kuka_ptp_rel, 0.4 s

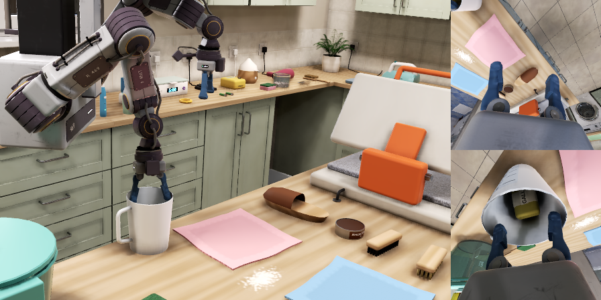R joints 134 -2 46 130 43 -13 95, 276 -112 137, 8 -19 -98, 93 37 0, 69. L joints 151 10 45 90 64 -59 -30, 392 135 359, 0 0 -100, 16 99 0, 72. Torso joints 687. Base. Camera 462 -1328 671, 0 95 -31, 100 2 6

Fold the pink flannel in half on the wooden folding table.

R: PTP_REL {A1 4.54, A2 3.47, A3 1.45, A4 0.75, A5 0.05, A6 -2.96, A7 -13.88}
L: PTP_REL {A1 -1.61, A2 0.61, A3 2.49, A4 6.53, A5 -5.94, A6 4.67, A7 -6.15}
